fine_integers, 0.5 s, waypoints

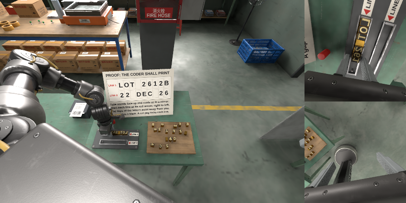R 441 -317 396, 0 0 -100, 0 -100 0, 110. L 333 420 28, 0 0 -100, -90 -44 0, 32. Base. Head 28 50. Camera 119 36 743, 57 30 -77, 47 -88 0
44083,-31726,39556,-31413,2,7,11000,33336,42046,2753,-26647,16593,-14,3183,0,0,0,4870,8712

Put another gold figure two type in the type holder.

44060,-31755,39547,-31416,1,-2,11000,33531,41725,5420,-26644,16588,-18,3183,-4,1,-1,4853,8715
